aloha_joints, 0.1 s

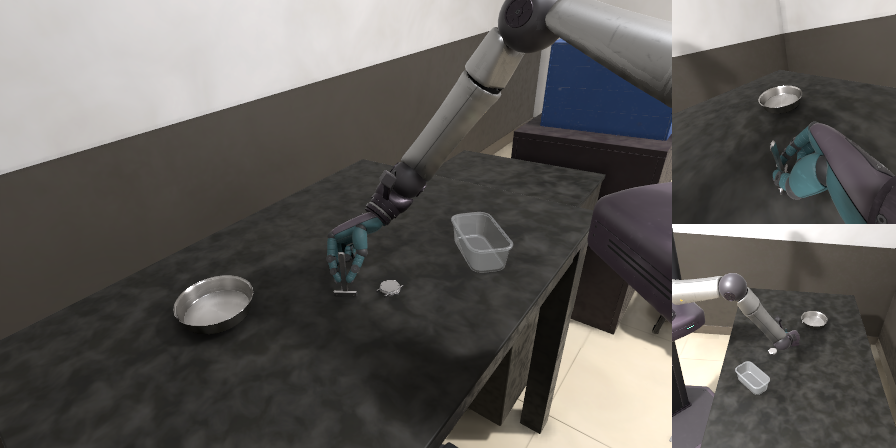R joints -34 74 16 75 67 44 -77, 314 517 48, -68 18 -71, 26 97 0, 1, tips 15 35 124, 16 57 125, 6 44 64, -10 41 57, -21 41 52. Torso joints 719. Camera -364 513 537, 88 1 -48, -4 -99 -9
[-0.593, 1.288, 0.278, 1.307, 1.163, 0.764, -1.345, 0.01, 0.015, 0.035, 0.124, 0.016, 0.057, 0.125, 0.006, 0.044, 0.064, -0.010, 0.041, 0.057, -0.021, 0.041, 0.052, 0.719]

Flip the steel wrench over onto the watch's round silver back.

[-0.537, 1.295, 0.369, 1.314, 1.062, 0.707, -1.309, 0.00, 0.016, 0.048, 0.120, 0.018, 0.044, 0.120, 0.006, 0.044, 0.063, -0.010, 0.042, 0.056, -0.021, 0.041, 0.051, 0.718]
